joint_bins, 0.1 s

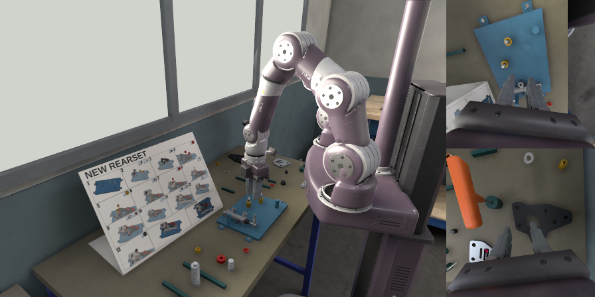R joints 43 38 24 88 23 38 47, 388 -420 64, 9 25 -96, 94 -33 0, 40. L joints -33 18 28 117 2 17 76, 314 24 94, 0 -1 -100, -70 71 0, 27. Torso joints 726. Base. Camera 204 871 623, 23 -89 -39, -97 -25 0

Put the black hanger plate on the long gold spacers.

128 129 128 128 128 128 128 107 146 125 129 131 128 127 111 73 128 128 128 128
